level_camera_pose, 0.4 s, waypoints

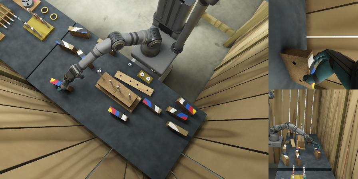R -499 1205 267, -59 77 24, -38 0 -92, 45, tips 13 10 105, 18 68 105, 3 68 105. Base. Camera 1296, 0 98 19, 100 0 0
R375801317441577524462500408045t500500500i500500500m500500500 B500500500

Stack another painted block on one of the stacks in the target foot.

R375804317441577524462500408032t500506500i500492500m500492500
